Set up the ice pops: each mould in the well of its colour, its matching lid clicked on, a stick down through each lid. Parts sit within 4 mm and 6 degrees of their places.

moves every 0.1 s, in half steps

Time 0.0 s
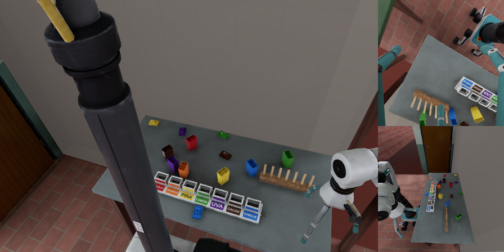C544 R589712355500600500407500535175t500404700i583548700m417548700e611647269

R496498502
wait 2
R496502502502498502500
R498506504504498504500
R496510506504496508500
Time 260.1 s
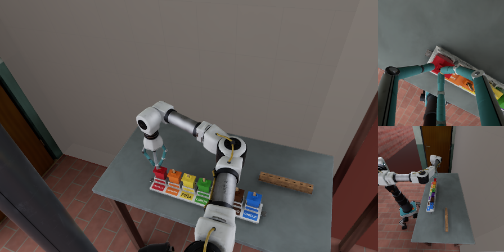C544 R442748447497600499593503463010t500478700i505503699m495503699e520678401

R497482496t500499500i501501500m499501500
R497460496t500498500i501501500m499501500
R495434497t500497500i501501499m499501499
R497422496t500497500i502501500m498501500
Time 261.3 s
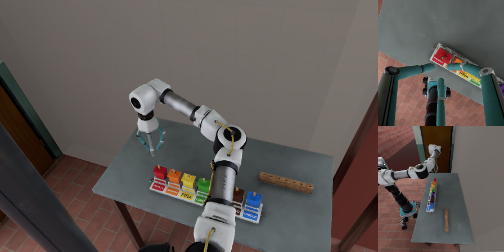C544 R442720447497600499593503463030t500478700i518510700m482510699e519664401

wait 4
R499500497
hold
hold
hold
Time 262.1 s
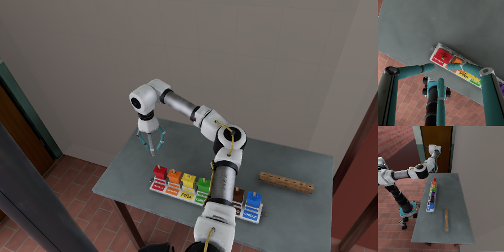C544 R442721447497600499593503463030t500478700i518510700m482510699e519664401

hold
hold
hold
hold
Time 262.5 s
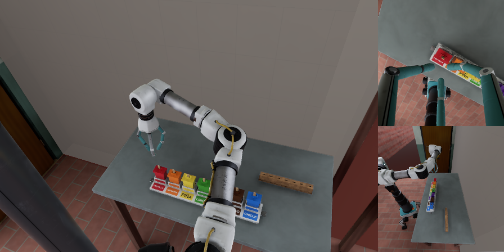C544 R442721447497600499593503463030t500478700i518510700m482510699e519664401

hold
hold
hold
hold
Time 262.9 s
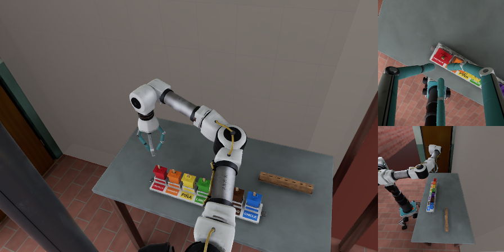C544 R442721447497600499593503463030t500478700i518510700m482510699e519664401

done
